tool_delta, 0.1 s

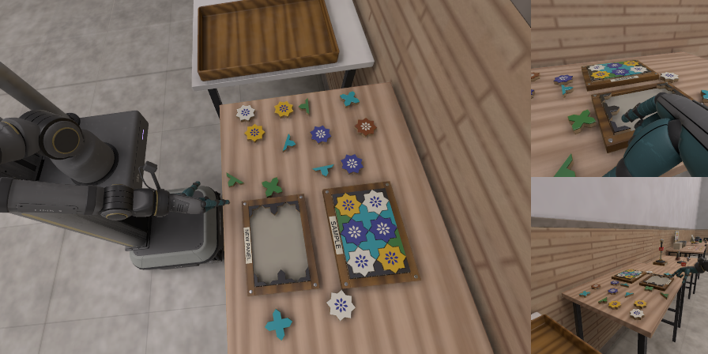R -196 638 240, 39 70 59, 83 0 -55, 61, tips 13 -11 103, 13 89 104, 5 37 63. Base. Camera 1586, -8 91 40, 100 8 0

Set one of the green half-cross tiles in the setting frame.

R502497524500500500489t500510501i500491501m500500500 B500500500
